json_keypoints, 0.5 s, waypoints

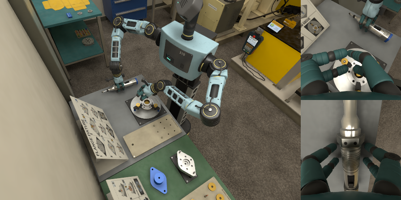R 322 -334 8, -4 2 -100, -35 -94 0, 56, tips 18 -36 131, 19 36 131, -19 36 131, -19 -36 131. L 343 -89 172, 23 -68 -69, -95 -32 0, 0, tips 1 -1 132, 19 -13 105, -19 -12 105, -19 12 105. Base. Camera 845 428 1079, -45 -38 -81, -69 72 5
{"right": {"points": [326.9, -336.0, 128.2, 335.2, -298.1, 8.5, 308.8, -369.2, 8.2], "thumb": [18.4, -36.3, 130.5], "index": [18.6, 35.7, 131.0], "middle": [-18.6, 36.0, 131.1], "ring": [-18.6, -36.2, 131.0]}, "left": {"points": [314.5, -7.0, 255.5, 333.0, -92.1, 172.3, 352.0, -85.6, 172.3], "thumb": [1.3, -0.8, 132.5], "index": [18.6, -13.0, 105.3], "middle": [-18.6, -12.3, 105.2], "ring": [-18.6, 12.3, 105.2]}, "base": [0.0, 0.0, 0.000]}

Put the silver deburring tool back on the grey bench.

{"right": {"points": [327.1, -336.6, 186.4, 335.5, -298.4, 66.7, 309.0, -370.0, 66.3], "index": [18.6, 35.7, 131.2], "middle": [-18.6, 36.0, 131.3], "ring": [-18.6, -36.1, 131.5]}, "left": {"points": [314.8, -7.1, 255.5, 333.3, -92.2, 172.3, 352.2, -85.8, 172.3], "thumb": [0.9, 0.0, 132.2], "index": [18.6, -12.8, 105.2], "middle": [-18.6, -12.4, 105.1], "ring": [-18.6, 12.4, 105.1]}}
